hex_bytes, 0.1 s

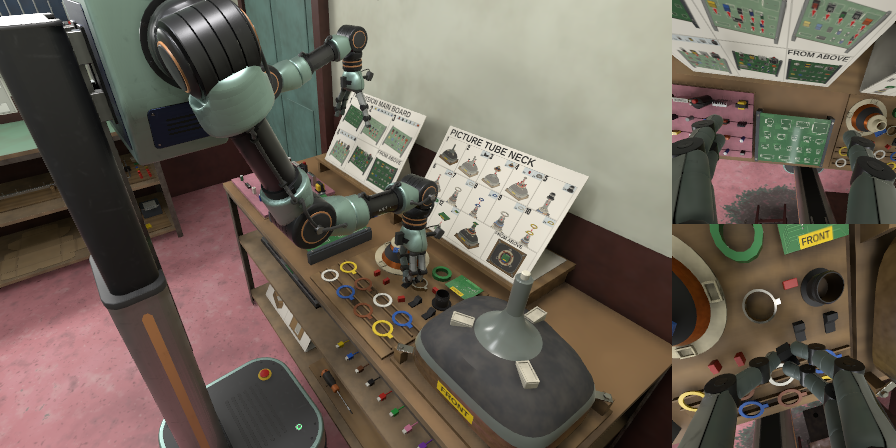R 158 681 757, -5 99 -13, 33 -11 -94, 5, tips 0 -12 146, 12 15 147, -12 5 145. L 37 422 1245, 0 100 0, 58 0 -81, 126, tips 0 75 145, 12 -74 147, -12 -74 147. Base. Camera 760, -2 56 83, 100 4 0

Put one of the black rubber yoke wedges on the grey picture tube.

7AF8F476A7D37FA5FDFFF800800800800800800800800800800800800800800800000800800800800800800800800800800800800
